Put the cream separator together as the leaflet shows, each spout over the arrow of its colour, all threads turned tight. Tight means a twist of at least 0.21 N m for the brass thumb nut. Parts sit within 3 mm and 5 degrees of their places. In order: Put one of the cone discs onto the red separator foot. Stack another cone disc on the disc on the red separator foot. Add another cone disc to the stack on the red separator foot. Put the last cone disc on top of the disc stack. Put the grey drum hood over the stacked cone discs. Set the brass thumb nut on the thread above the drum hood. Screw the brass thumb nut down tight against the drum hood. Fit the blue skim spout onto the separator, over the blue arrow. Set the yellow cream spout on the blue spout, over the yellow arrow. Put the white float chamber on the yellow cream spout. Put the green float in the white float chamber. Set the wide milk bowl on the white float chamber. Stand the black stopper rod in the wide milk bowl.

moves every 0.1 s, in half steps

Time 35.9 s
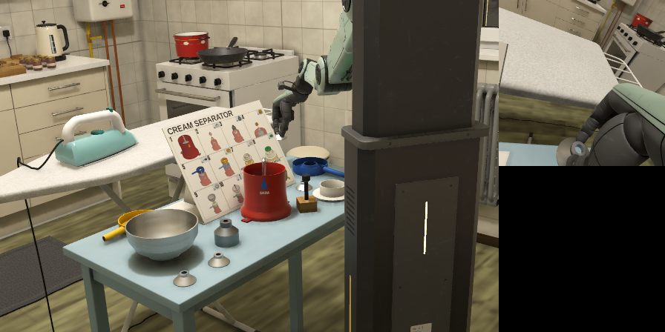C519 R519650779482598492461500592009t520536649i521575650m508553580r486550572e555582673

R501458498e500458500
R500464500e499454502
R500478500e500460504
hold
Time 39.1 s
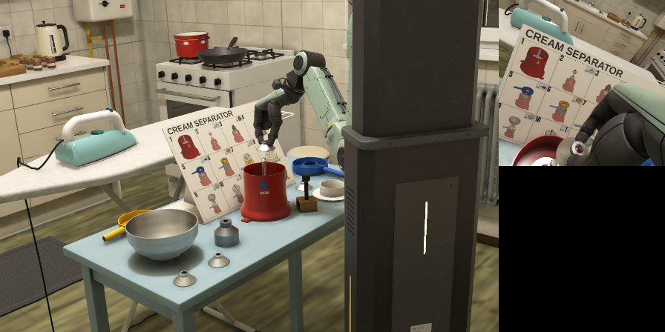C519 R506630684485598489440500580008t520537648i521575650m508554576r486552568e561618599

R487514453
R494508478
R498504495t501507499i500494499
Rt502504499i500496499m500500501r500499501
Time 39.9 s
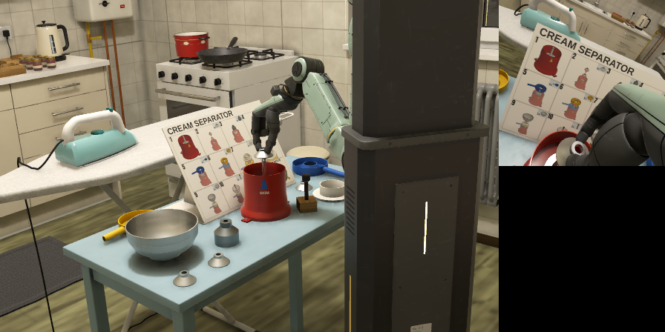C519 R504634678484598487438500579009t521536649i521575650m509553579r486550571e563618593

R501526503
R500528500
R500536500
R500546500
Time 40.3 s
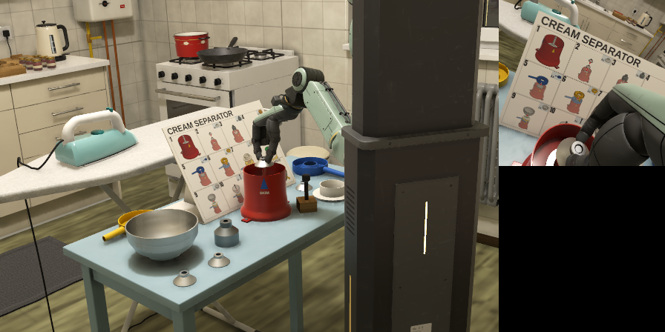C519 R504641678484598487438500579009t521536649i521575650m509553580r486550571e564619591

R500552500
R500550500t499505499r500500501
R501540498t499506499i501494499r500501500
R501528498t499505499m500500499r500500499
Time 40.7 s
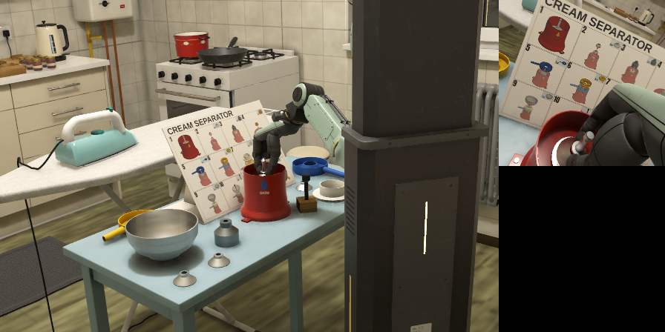C519 R504651678484598487438500579008t520537649i521576650m509553580r486551571e565619587

Rt500505499i501493498r500500499
R500502500t500504499i500495498
Ri500494498m500500501r500500501
Ri500495499
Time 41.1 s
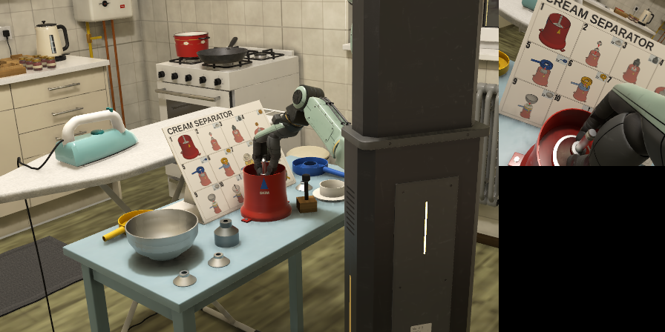C519 R504652678484598487438500579009t520537649i521575650m509553580r487550571e565619587

Rt500503499i500497499
Rt500501500i500499500m500500499r500500499
R500498500t500499500i500500499
Ri500501500
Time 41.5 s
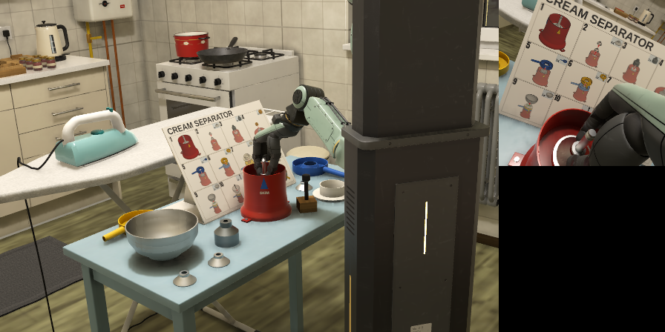C519 R504652678484598488438500579010t520536649i521576650m509553579r487550570e565619587

R500496500t500499500
Rt500499500i500501500
R500494500t500496500i499503500
R500482500t500495500i499505500m500500502r500499503
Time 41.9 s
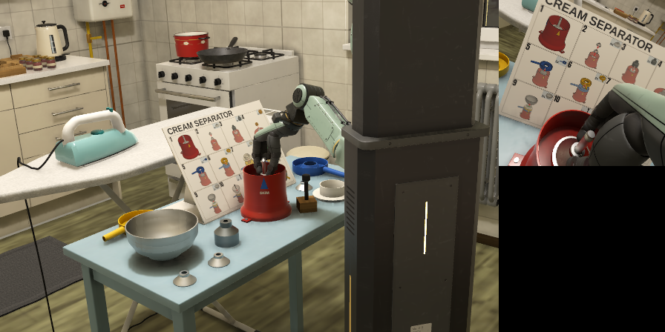C519 R504651678484598488438500579013t520534649i521578650m509553579r487550570e565619587

R500466500t500499500i500502500r500499506
R500450500t500497500i500503500m500497506r500499507
R502440501t500496500i500504500m499498506r500499505
R506436507500502500500r500499503
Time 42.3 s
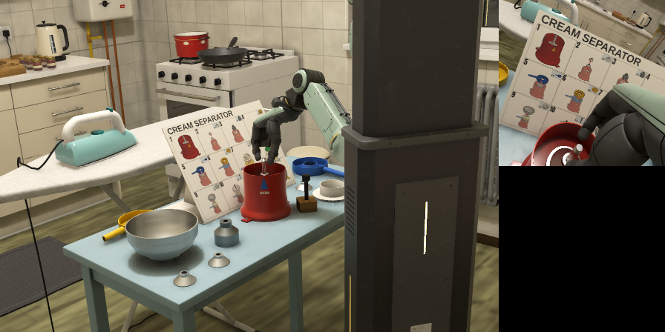C519 R504639678484598488439500579019t520529649i520584650m508551585r487549578e564619590

R514438519500504500500m500500503r500500502
R533446542498510499500m500500503
R548458561498514499500m500501502r500500501
R557482571500518500500m500501502
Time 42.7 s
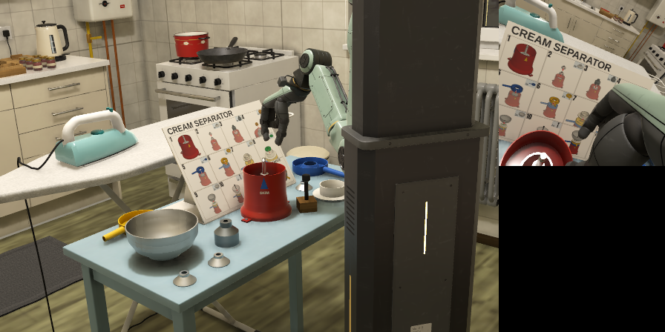C519 R512628689483598489446500584022t520528649i520585650m508551588r487549579e562618600

R560504575500522500500m500501501
R559524572501526498500m500501501
R554542568501530498500
R550558562501532498500
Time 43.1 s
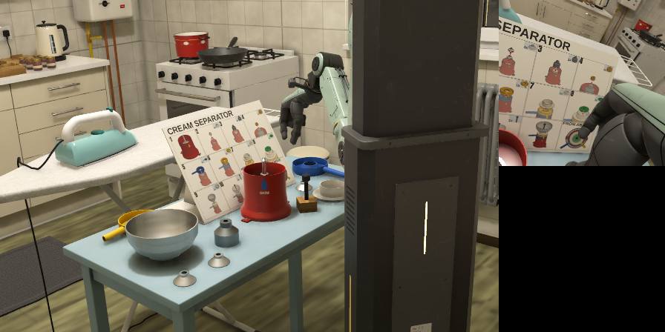C519 R524633703481598492462501592022t520527649i520585650m508552589r487548580e562617606

R545566558503532499500
R541574552503530499500
R538578548503528499500
R537576546503524499500
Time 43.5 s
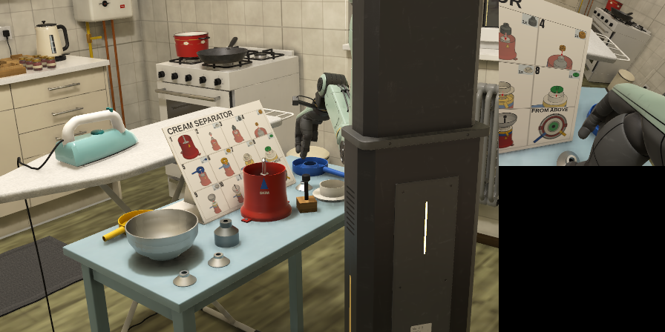C519 R534651716480598496485501599022t520527649i520585650m508552589r487548580e563617606

R534572542503518499500
R527556535503514499500
R519538523501510498500
R511520511
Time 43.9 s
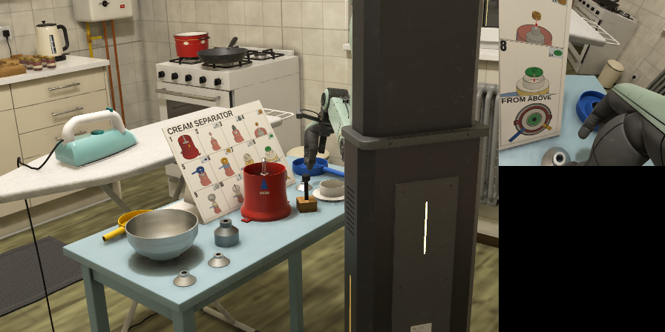C519 R540662723480598498494501600022t520527649i520585650m508552589r487548580e563616609

hold
hold
R496502498
R489512500
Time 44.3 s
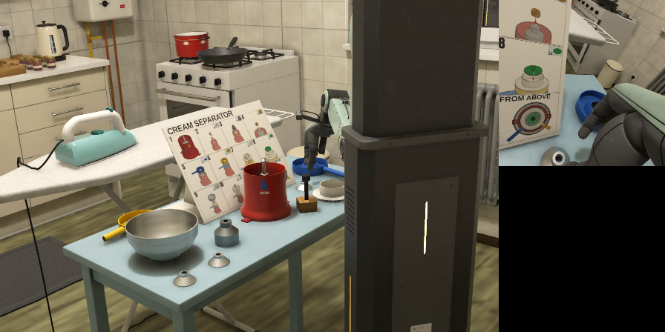C519 R540662723480598498495500600022t520527649i520585650m508552589r487548580e563616609

R483526499
R481544499
R483556499t500502500i500498500
R490554498
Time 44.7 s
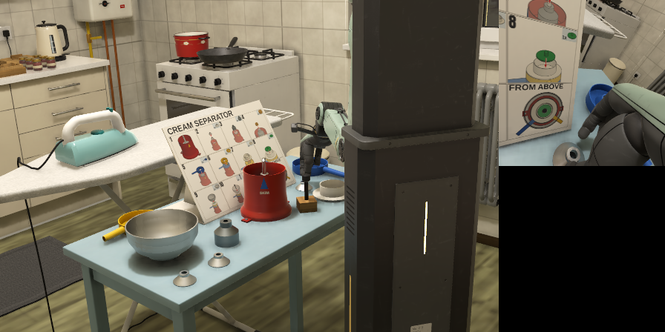C519 R536671723480598498494501600022t520528649i520585650m508552589r487548580e563616609

R498542499t500506499i500494499m500500498r500500498
R500522500t499500500i500499500m499500500r500500501
R500506500t500503499i500497499m499500500r500500499
Rt500499500i500501500m500500501r500500501
hold
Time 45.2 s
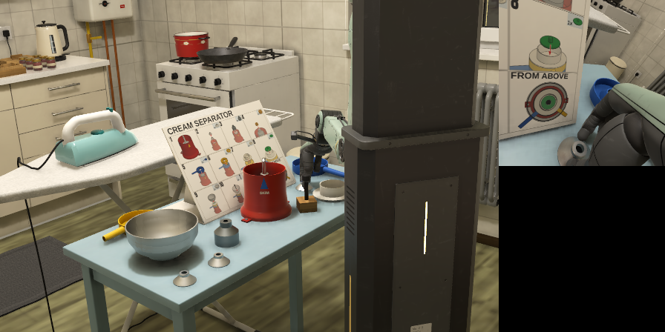C519 R536677723480598498494500600017t519531648i520582650m508552589r487548580e563617609

Rt500499501
Rt500503501i500497501
Rt500504500
Rt500506500i500496500
Rt500505500i500494500
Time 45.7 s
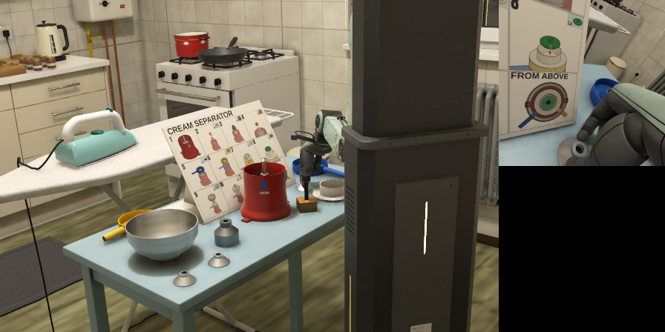C519 R536677723480598499495500600011t519535649i521579650m508552589r487548580e563617609

Rt500504500i500494500
Rt500501499i500497499
Rt500505498i501494498m500500498r500500498
R500498500t501507498m500500496r500500496
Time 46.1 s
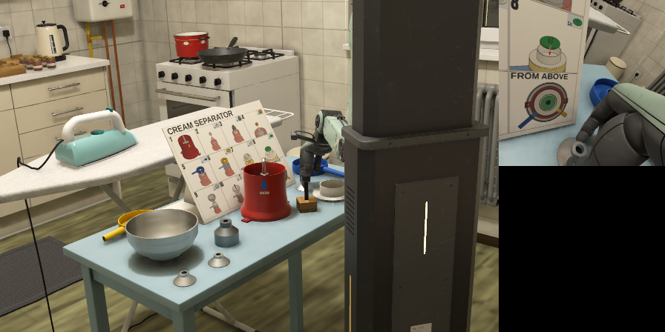C519 R536677723480598499495500600009t519536648i521576650m508552588r487548579e563617609

R498482499t501508498i501494498
R496462494500498500500t501509498i501493498m500500496r500500496
R488438482500492500500i501492498m500500496r500500497
R477422471500484500500t501510498i501491498m500500496r500500497
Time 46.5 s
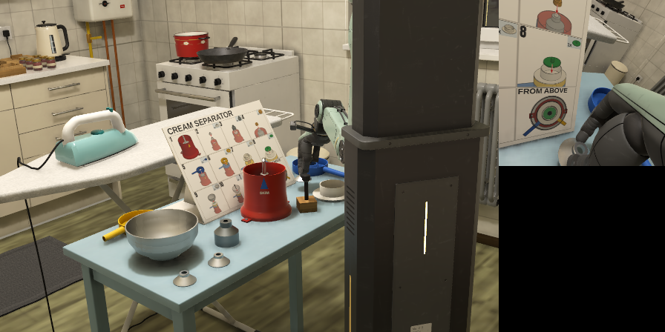C519 R534666721480598498490500600007t520537648i521575650m508553583r487548574e563617607

R469414461500478500500i501491498m500500496r500501497
R465412455500472500500
R462416450497468501500m500500496r500501497
R459418446497466501500
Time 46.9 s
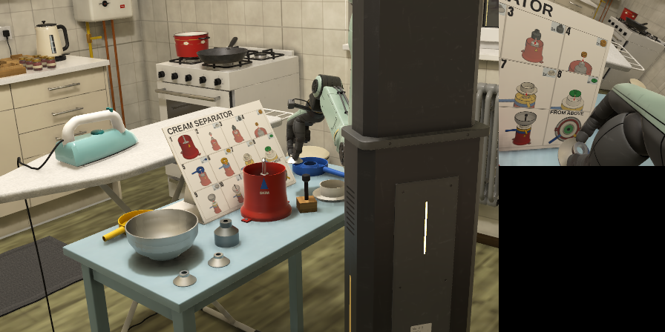C519 R526647710481598495470499595007t520538648i521575650m508553578r487550570e562617604

R455422442497466501500m500501497r500501497
R453430437497468501500
R449440429497472501500
R445452423497474501500r500501499
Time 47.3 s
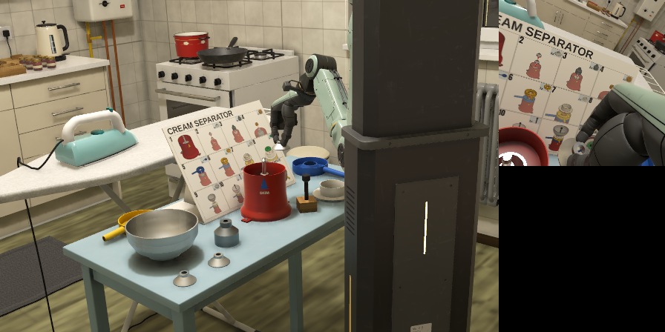C519 R517634697483598491451500587008t520538648i521575650m508554576r487550568e562617603

R444472421497478501500
R446490421497482501500
R456504434497488501500
R470510453499492502500
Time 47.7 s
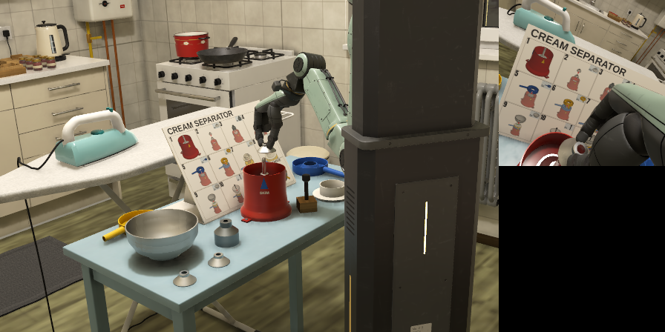C519 R505631680485598488440500580008t520538648i521575650m508554576r487551567e562618596

R484510476
Rt500508498i501493498
R500500500498498499500t500504499i501496499
Rt500503499i500497499m500500502r500500502
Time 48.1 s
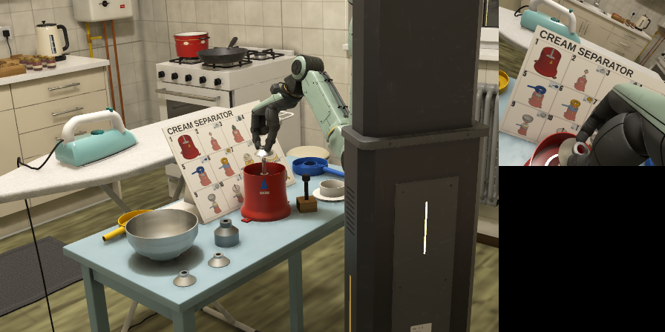C519 R504632678485598488438500579008t519538648i521576650m508554576r487551567e563618594

R500500500m500500503r500499503
R500502500m500499503r500499503
R498512499m500499502r500499502
R497522497
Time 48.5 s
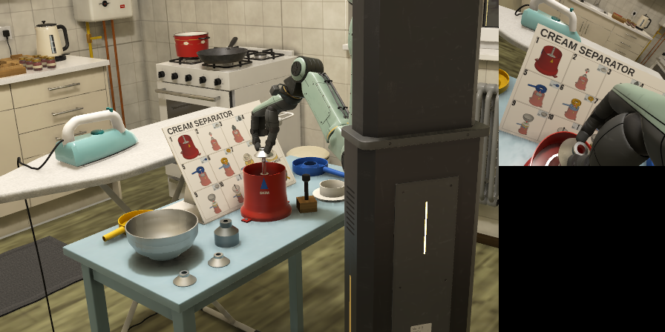C519 R503634678485598487438500579008t519537648i521576650m508553579r487550571e563618594

R499524497
R500524500
R500530500
R500538500
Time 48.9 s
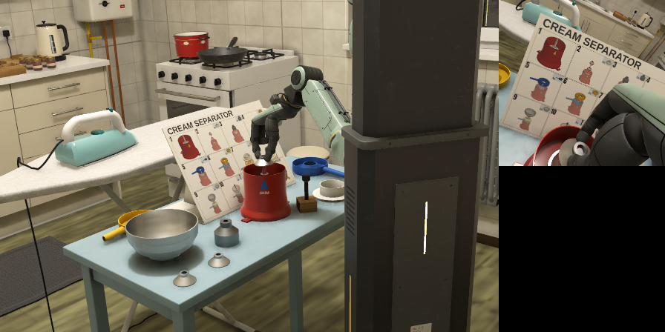C519 R503639677485598487438500579008t519537648i521576650m508552579r487550571e564619591

R500544500
R500546500
R500538500
R500526500
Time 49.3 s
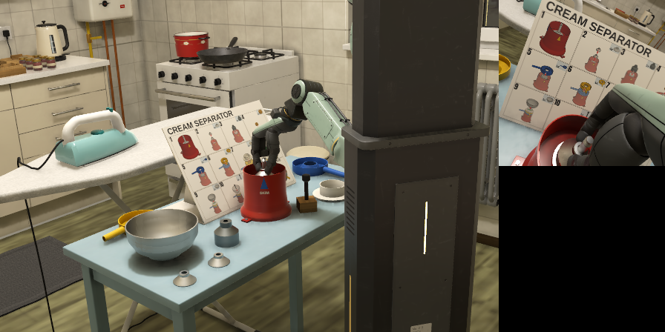C519 R503648677485598487438501578008t519537648i521576650m508552579r487550571e565619588

R500512500t501504499m500500501r500500501
hold
R500500500
hold
Rt500503499i500497499
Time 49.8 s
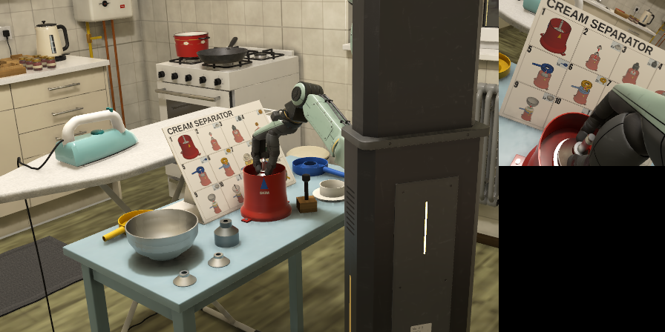C519 R503650677485598488438500579008t519537648i521576650m508552580r487550572e565619587

Rt500501500i500499500
R500498500t500499500i500501500
hold
R500496500t500499500i500501500
Rt500499500i500501500
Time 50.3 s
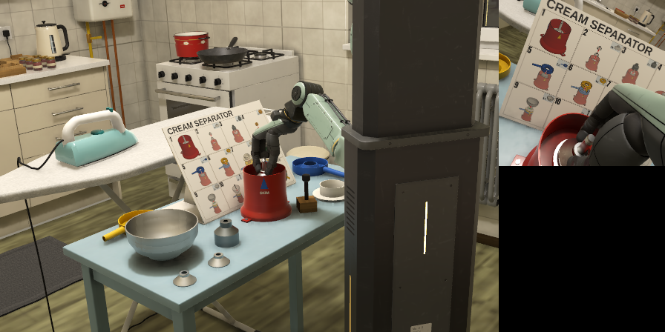C519 R503650677485598488438500579010t519536648i521577650m508552580r487550572e565619587

R500494500t500497500i499503500
R500482500t500495500i499504500m500500503r500499503
R500466500t501498500i500501500m500500506r500499505
R500450500t500496500i499503500m500500506r500499506
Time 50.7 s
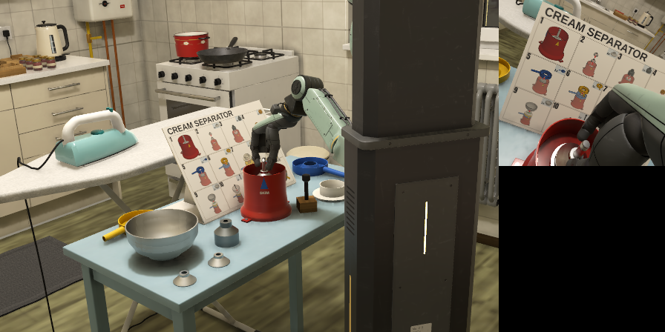C519 R503644677485598488438500579015t519532648i520581650m508552585r487549576e565619588

R497438497t500496500i499504500m499500505
R484442476500494500500r500500503
R471452451501486498500i500502500m500500502
R458464429501480498500
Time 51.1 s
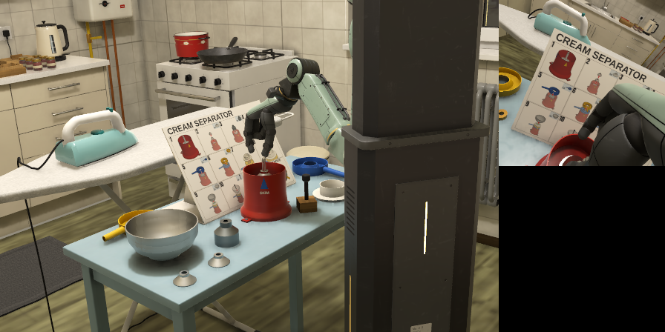C519 R499632670486598488433500574021t519528648i520584650m508552589r487549579e564619591

R450472417501478498500m500500501
R448478411501474498500
R448482411503470499500
R449488409503468499500
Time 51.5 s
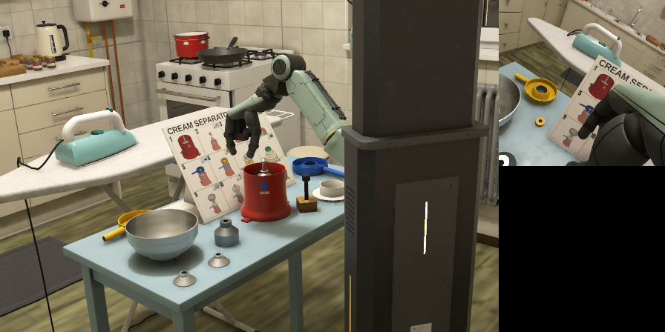C519 R487627650491599488419500559021t519528648i520585650m508552589r487549580e565619588

R451492408503466497500
R454498412503464497500
R456504417503464499500
R460512419503464499500
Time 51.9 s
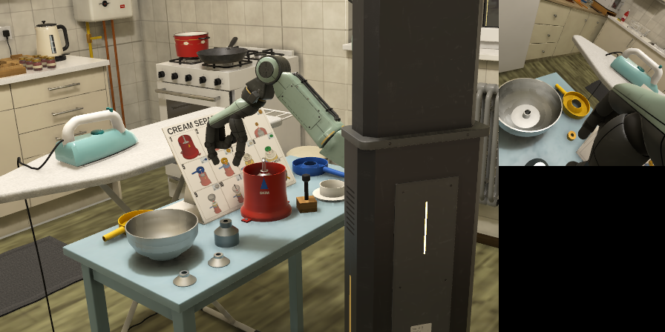C519 R479627633496599490408500539021t519528648i520585650m508552589r487549580e566619587

R462516419503464499500
R463522422502464501500
R465530423502464501500
R468538422504464502500
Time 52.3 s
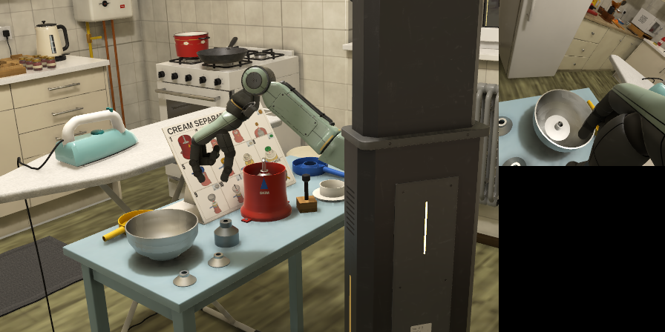C519 R470633614500600493400501509021t519528648i520585650m508552589r487549580e567619587

R469546422504464502500
R469556422504464502500
R469564422504466502500
R469568424504468502500
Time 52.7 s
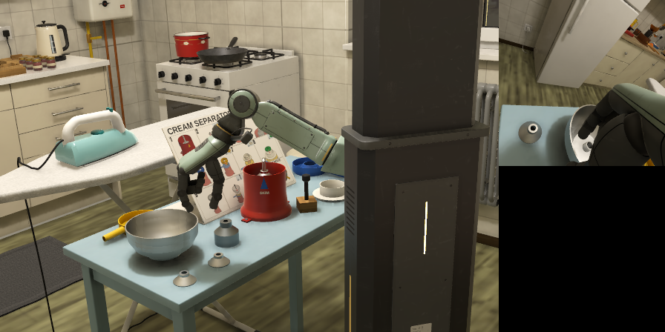C519 R464643599501600497401501485021t519528648i520585650m508552589r487549580e569618587

R468568426501472503500
R465566429501474503500
R465562433501478503500
R468548446501484503500
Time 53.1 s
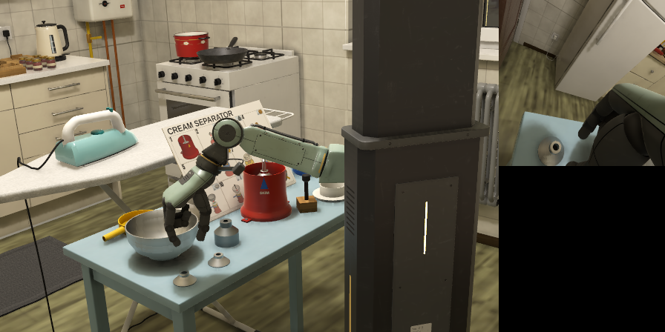C519 R456659581501600500407501464021t519528648i520585650m508552589r487549580e566619588

R474532459501488503500
R486516477
R496506494
hold
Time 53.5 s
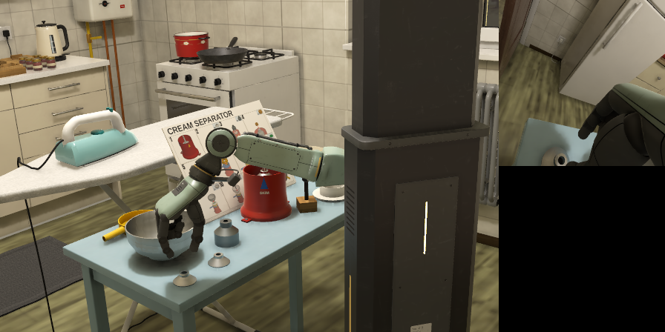C519 R453662577500600501408501461021t519528648i520585650m508552589r487549580e564619589

hold
R500514500
R499530502
R501546503
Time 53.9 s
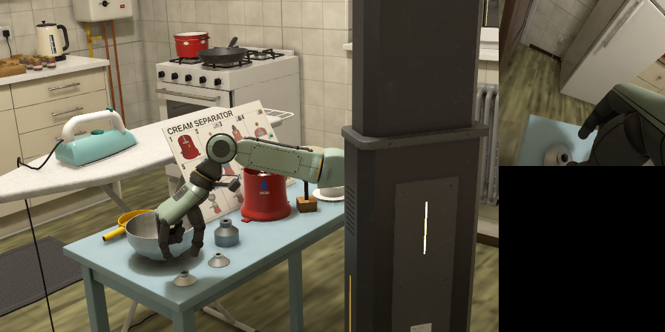C519 R453666578500600500408500461021t519528648i520585650m508552589r487549580e564619588

R502556501t500501500i500498500
R502552501i500497500
R500540500t501506499i501494499m500500498r500500498
R500522500t500502500i500499500m500500501r500499500
